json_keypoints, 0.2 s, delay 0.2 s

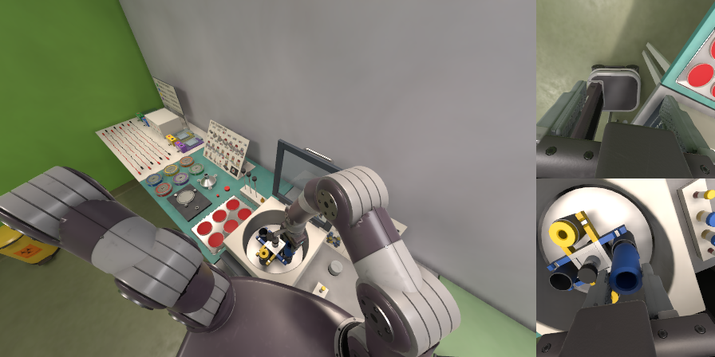R 329 13 1028, -1 -1 -100, -69 -73 1, 40. L 102 485 1067, 0 1 -100, 98 -18 0, 94. Base. Camera 18 24 1734, 66 18 -73, 26 -97 0
{"right": {"points": [330.1, 13.9, 1148.0, 349.8, 35.0, 1027.7, 308.9, -8.5, 1028.2]}, "left": {"points": [102.0, 483.7, 1186.8, 158.1, 474.8, 1066.7, 45.9, 495.0, 1066.9]}, "base": [0.0, 0.0, 0.000]}

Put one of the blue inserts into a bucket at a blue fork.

{"right": {"points": [330.2, 15.5, 1141.1, 348.3, 34.8, 1020.9, 310.8, -5.0, 1021.3]}, "left": {"points": [101.5, 483.7, 1186.7, 157.7, 474.8, 1066.7, 45.5, 495.1, 1066.8]}, "base": [-0.2, 0.0, 0.000]}
